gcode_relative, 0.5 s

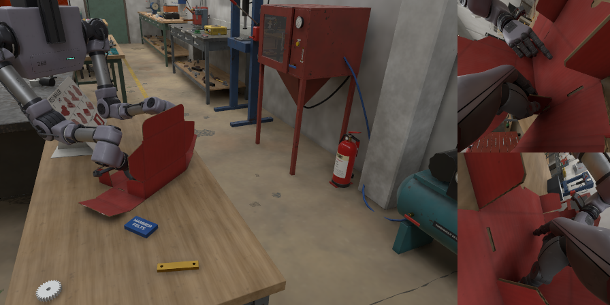R 556 -41 795, 41 29 -86, -54 84 3, 72, tips 15 -12 122, 26 108 123, 5 43 74, -11 40 66, -27 38 59. L 564 120 820, 48 3 -88, -27 95 -12, 0, tips 14 -39 123, 21 -51 124, 5 -52 124, -12 -43 56, -28 -40 51. Base. Camera 1364 -749 1447, -47 76 -45, 85 53 1

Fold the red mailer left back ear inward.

T1 G91 G1 X-0.3 Y0.3 Z1.5 A0.0 B0.0 C0.0 S57.2
T1 M100 (index) 0.0 -2.1 1.0
T2 G91 G1 X-0.5 Y0.3 Z-0.5
T2 M100 (index) 0.1 1.1 -0.7
